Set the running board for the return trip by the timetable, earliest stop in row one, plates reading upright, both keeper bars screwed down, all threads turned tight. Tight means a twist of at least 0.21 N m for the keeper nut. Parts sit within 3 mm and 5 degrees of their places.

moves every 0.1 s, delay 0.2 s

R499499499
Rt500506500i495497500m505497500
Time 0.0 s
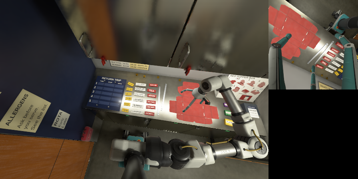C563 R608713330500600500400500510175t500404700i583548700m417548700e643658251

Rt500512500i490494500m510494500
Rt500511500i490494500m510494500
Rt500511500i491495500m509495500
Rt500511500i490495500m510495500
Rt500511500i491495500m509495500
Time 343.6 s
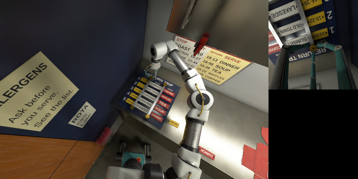C563 R533692376500600500480500598032t500478699i519511699m481511699e578628298

hold
Rt500503500i496498500m504498500
hold
Rt500503500m504498500
Rt500503500i501500500m504498500
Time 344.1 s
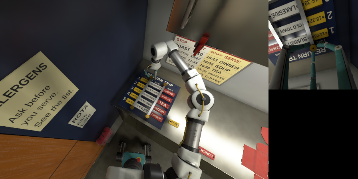C563 R533692376500600500480500598027t500480699i517510699m484510699e578628298

Rt500499500m504498500
Rt500501500i497498499m502499499
Rt500505498i491495497m506496497
Rm507496497
R499499499500513500500t500504499i494497498m506496498
R499499499500537500500t500505499i493496498m508495497
R499499499500558500500t500506499i491496498m509494497
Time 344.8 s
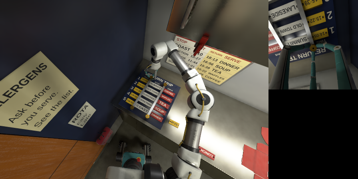C563 R533692376500600500480500598023t500481698i516509699m486509699e578628298

R499499498500570500500
R498499499500574500500m508494497
R498499499500576500500t500506498i490497497
R498499499500576500500e496497501
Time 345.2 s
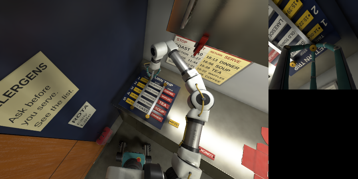C563 R533692376500600500543500590023t500482699i517508699m486509699e577628298

R499499499500576500500
R499499499500576500500
R499499499500577500500
R499499499500577500500
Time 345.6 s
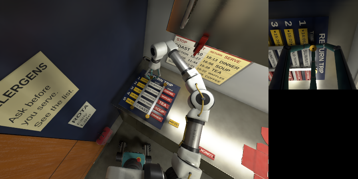C563 R533692376500600500597500524022t500482699i516509699m486509699e577626298

R499499499500577500500e497496500
R499499499500576500500
R499499499500576499500
R499499499500576499500
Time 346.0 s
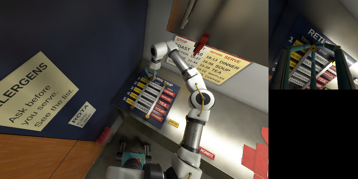C563 R533693376499600500572500431022t500482698i516509699m485509699e577624297

R499499499500577500500
R499499499500577500500e496497501
R499499499500577500500
R499499499500576500500i491498498
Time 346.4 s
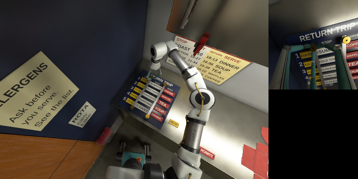C563 R533693376500600500503500400022t500482698i516509699m486509699e576623297

R499499499500576500500m509493497
R500499499500576500500e495494500
R499499499500576500500
R499499499500576499500i491497497
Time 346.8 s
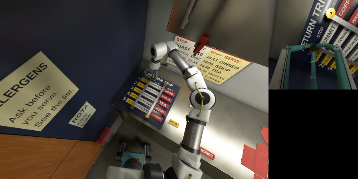C563 R533693376499600500418500443023t500482698i516510699m485509699e575620296

R499499499500577500500
R499499499500577500500
R499499499500577500500
R499499499500563500500
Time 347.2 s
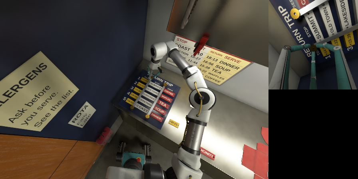C563 R533693376500600500404500529023t500482698i516510699m485509699e574617295

R499499499500539500500
R500499499500518500500
hold
Rm510494497
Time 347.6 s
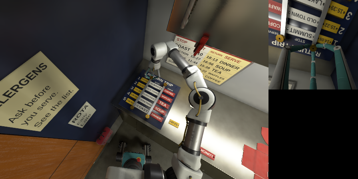C563 R533693376500600500434500575023t500482698i516509699m486509699e573616295

hold
R499499499t500504499i493498498m508495497
Rt500501499i498499499m502498499
R499499499500496500500t500499500i501500500m499500500
R499499499500476500500t500499500i501501500m499500500
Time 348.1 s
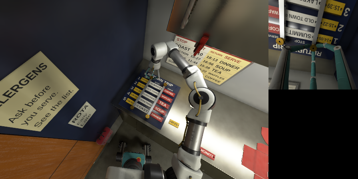C563 R533693376500600500435500576024t500481698i517510699m485509699e573616295

R499499499500452500500t500498500i501501500m498501500
R499499499500434500500i501501500e501509503
R499499499500427500500
R499498498500425500500m498501500
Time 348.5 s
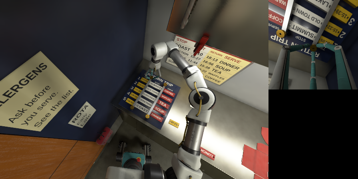C563 R533693375500600500409500541028t500479698i518511699m483510699e574617295

R499498498500425500500t500499501i501500500
R499498498501425500500m498501500
R499499499501425500500
R499499499500424500500t500499500e499508503
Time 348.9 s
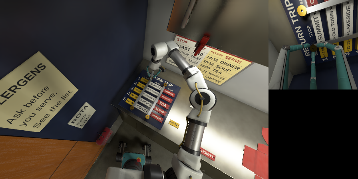C563 R533692375499600500415500447031t500478699i519511699m481511699e575619295

R499499499500424500500
R499498499500424500500
R499499499501425500500
R499499499501425500500
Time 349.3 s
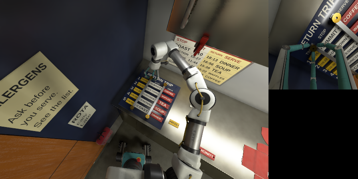C563 R533692376500600500476500403032t500477699i519511699m481511699e576622297

R499499499501424500500
R499499498500424500500
R498499499500424500500e497505503
R499499499500425500500
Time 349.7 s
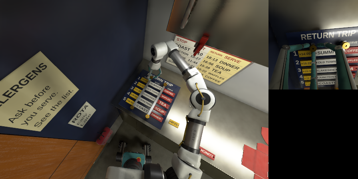C563 R533693376500600500568500427032t500477699i519511699m481511699e577624297

R498498498501425500500
R499498498500425500500
R499499499500424500500
R499499499500424500500
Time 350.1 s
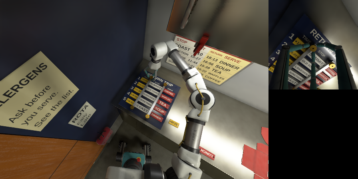C563 R533692376500600500600500506032t500477699i519511699m481511699e577625297

R499499499500424500500
R499498499500425500500
R499498499500425500500
R499499499500424500500
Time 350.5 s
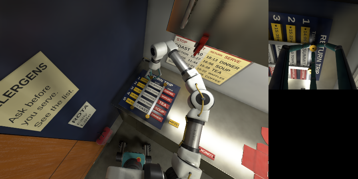C563 R533692376500600500567500574032t500477699i519511699m481511699e577627298

R499499499500428500500e499505501
R499499499500449500500
R499498498500472500500
hold
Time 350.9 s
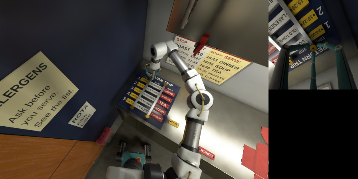C563 R533693376500600500494500600032t500477699i519511699m481511699e577629298

hold
R499499499
hold
Rt500504500i497498500m504498500
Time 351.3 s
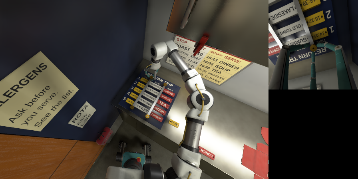C563 R533692376500600500484500599032t500477699i519511699m481511699e577629298

hold
Rt500504500i497498500m504498500
Rt500504500i497498500m503498500
Rt500499500i501501500m504497500
Rt500503499i496498499m504497499
Rt500508498i490495497m509495497
Rt500508498i490494497
